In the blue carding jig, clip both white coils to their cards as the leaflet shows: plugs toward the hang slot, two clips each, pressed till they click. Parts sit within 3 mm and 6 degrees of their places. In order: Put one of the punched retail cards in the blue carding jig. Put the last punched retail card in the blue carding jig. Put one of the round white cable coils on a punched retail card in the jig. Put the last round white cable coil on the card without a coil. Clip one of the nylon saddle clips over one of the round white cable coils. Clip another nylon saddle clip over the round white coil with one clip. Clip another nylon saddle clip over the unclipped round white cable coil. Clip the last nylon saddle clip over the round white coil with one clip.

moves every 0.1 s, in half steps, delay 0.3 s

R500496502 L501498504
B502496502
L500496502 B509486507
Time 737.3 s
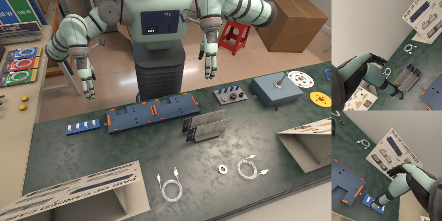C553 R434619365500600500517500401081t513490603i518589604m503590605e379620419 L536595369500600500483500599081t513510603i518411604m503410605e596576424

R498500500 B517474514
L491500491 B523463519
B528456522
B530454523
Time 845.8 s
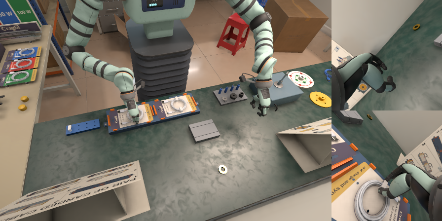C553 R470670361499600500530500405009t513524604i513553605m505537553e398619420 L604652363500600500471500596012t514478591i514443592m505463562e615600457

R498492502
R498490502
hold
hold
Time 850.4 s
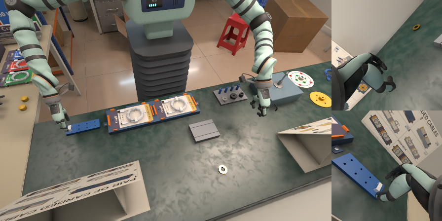C553 R394666350500600500528500404029t513510604i513568605m505536562e366573423 L604652363500600500471500596012t514478591i514443592m505463562e615600457

R500516502t500510500i500492500
R500510502t500502500i500494500
R500504502i500496499
Rt501507498i502489497m500500498
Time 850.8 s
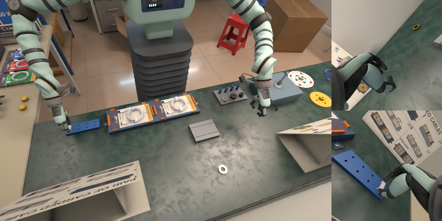C553 R394670350500600500528500404012t513522604i513557606m505536562e367577423 L604652363500600500471500596012t514478591i514443592m505463562e615600457

R500498502502500500500t502516495i503484494m500500497
Rt502518494i503483493
Rt502519494i503482493m500500497
R500496502t501518494
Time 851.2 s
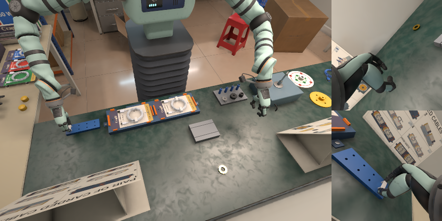C553 R394672350500600500528500404010t513522604i513554605m505536561e368578423 L604652363500600500471500596012t514478591i514443592m505463562e615600457

Ri502482494m500500497
hold
R500494502
R500484502t503517494m500500497
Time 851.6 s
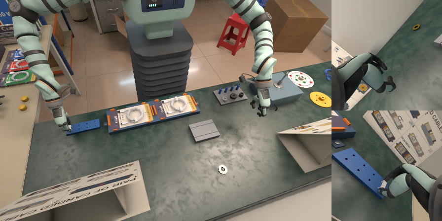C553 R394672350500600501529500404009t513523604i514554605m505536558e368577422 L604652363500600500471500596012t514478591i514443592m505463562e615600457

R505470503
R518452509
R537442517
R565456527m500501499
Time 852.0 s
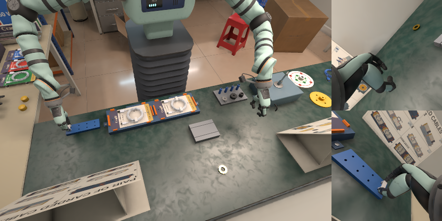C553 R394669350500600500528500404009t513524604i513554605m505536555e367576422 L604652363500600500471500596012t514478591i514443592m505463562e615600457

R586478535
R595490538
R599496540
R599496540t500517495e520562511
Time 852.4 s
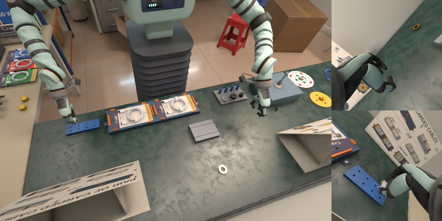C553 R405660354500600500528501404009t514524604i513554605m505537553e365573427 L604652363500600500471500596012t514478591i514443592m505463562e615600457

R597496540e525564506
R597498540
R599498540
R597496540500498500500
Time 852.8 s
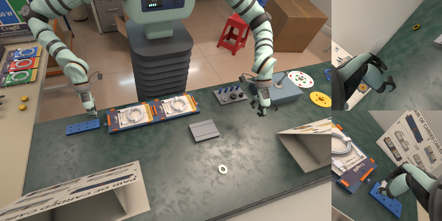C553 R427660363500600500528500404009t514524604i513554605m505537553e368587432 L604652363500600500471500596012t514478591i514443592m505463562e615600457

R595500540
R589508537
R578512531
R554512522
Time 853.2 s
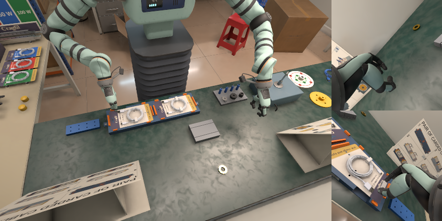C553 R448660371500600500529500404010t513523604i513554605m505537553e378604433 L604652363500600500471500596012t514478591i514443592m505463562e615600457

R531510516
R513504508e510506497
hold
hold
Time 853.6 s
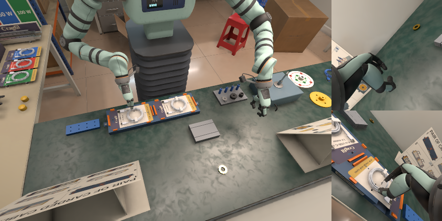C553 R463663377500600500529500404010t513523604i513553605m505537553e390618435 L604652363500600500471500596012t514478591i514443592m505463562e615600457

hold
R500498502
hold
hold
hold
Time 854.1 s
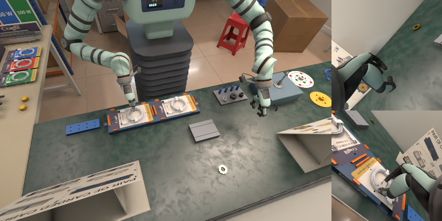C553 R464663378500600500529501404010t513523604i513553605m505537553e392618435 L604652363500600500471500596012t514478591i514443592m505463562e615600457

hold
hold
R496498501
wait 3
R498504502
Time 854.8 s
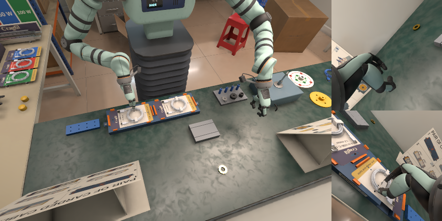C553 R465663378500600500529500404010t513523604i513553605m505537553e391618435 L604652363500600500471500596012t514478591i514443592m505463562e615600457

R500512502502500500500
R500514500
R498512500
R498512502
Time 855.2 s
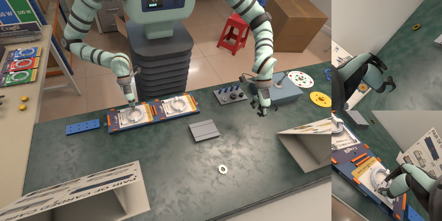C553 R464664378500600501529501404010t513523604i513553605m505537553e391618435 L604652363500600500471500596012t514478591i514443592m505463562e615600457

R500512502
R500510502
R498510500
R498512502
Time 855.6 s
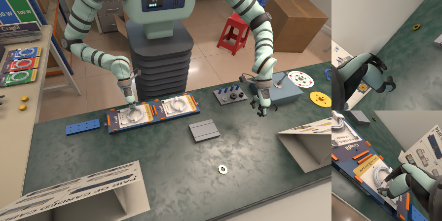C553 R464668378500600502529502404010t513523604i513553605m505537553e392619435 L604652363500600500471500596012t514478591i514443592m505463562e615600457

R498516502
hold
hold
R498504500
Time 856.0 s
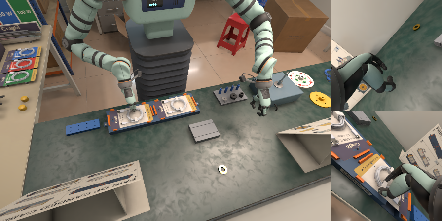C553 R465669378500600501529501404009t512523604i513553605m505537553e392619435 L604652363500600500471500596012t514478591i514443592m505463562e615600457

R498496500
R498492500
R498490500
hold
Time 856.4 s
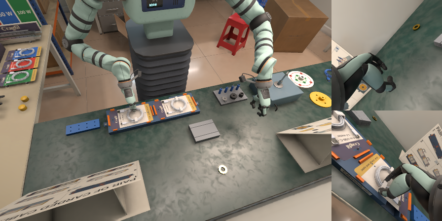C553 R464669378500600501529501404009t512523604i513553605m505537553e392619436 L604652363500600500471500596012t514478591i514443592m505463562e615600457

R498494502
hold
hold
hold
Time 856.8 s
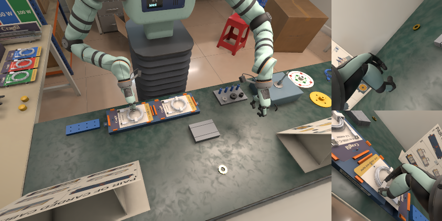C553 R464668378500600501529501404010t513523604i513553605m505537553e392619436 L604652363500600500471500596012t514478591i514443592m505463562e615600457

R498502500t501509498i502491497
R498504502t499500500i500499500
R498502502t500499500i500501500
Rt500499500i500502500
Rt500499500i500502500
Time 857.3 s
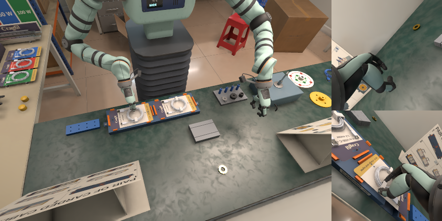C553 R464668377500600502529501404010t513523604i513553605m505537553e392619436 L604652363500600500471500596012t514478591i514443592m505463562e615600457

Rt500498500i500503500
Rt500495500i500506500m500499503
Rm500500505
Rt500498500m500500505
R500496502t500499500i500502500m500500505
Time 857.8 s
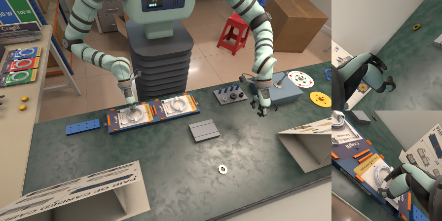C553 R464669378500600501529501404014t513520604i513557605m505537553e392619436 L604652363500600500471500596012t514478591i514443592m505463562e615600457

R500486502t500494500i500507500m500500505
R498472500t500488500i500512500
R492452499498500500500t500484500i500516500e489490492
R483436496t500487500i500513500e482484489
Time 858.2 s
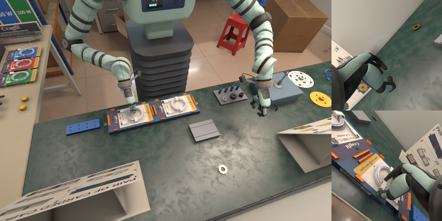C553 R464669378500600501529501404020t513516604i513562605m505537559e392619436 L604652363500600500471500596012t514478591i514443592m505463562e615600457

R464430489t500492500e468470489
R445434486e452452489
R441440485e448442490
R445450486e454444491
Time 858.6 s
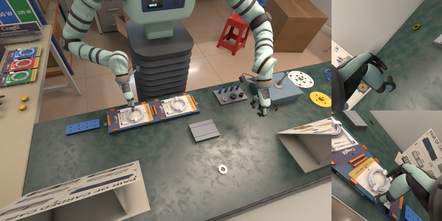C553 R463659377500600501529501404043t512502605i513578606m505537562e390617434 L604652363500600500471500596012t514478591i514443592m505463562e615600457

R460466490e467458495
R479480495e483476496
R491488497
hold
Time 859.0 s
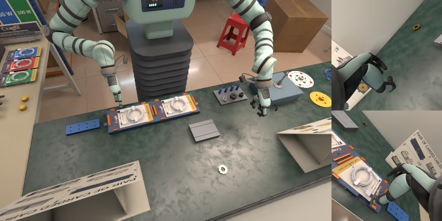C553 R450646373500600501529501404048t513498605i513581606m505537562e379605432 L604652363500600500471500596012t514478591i514443592m505463562e615600457

hold
hold
hold
hold
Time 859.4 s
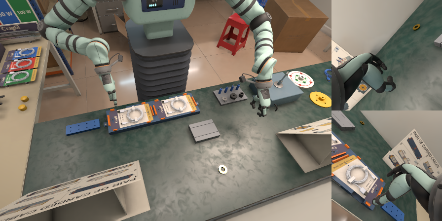C553 R448644372500600501529501404048t513498605i513581606m505537562e376601432 L604652363500600500471500596012t514478591i514443592m505463562e615600457

hold
hold
hold
hold
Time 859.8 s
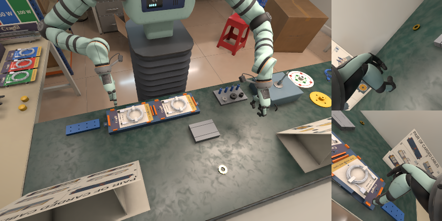C553 R448644372500600501529501404048t513498605i513581606m505537562e376601432 L604652363500600500471500596012t514478591i514443592m505463562e615600457

hold
hold
hold
hold
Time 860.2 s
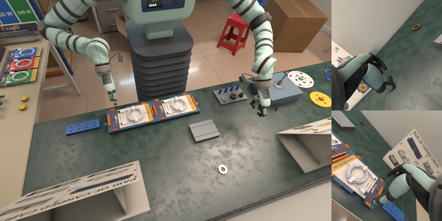C553 R448644372500600501529501404048t513498605i513581606m505537562e376601432 L604652363500600500471500596012t514478591i514443592m505463562e615600457

done
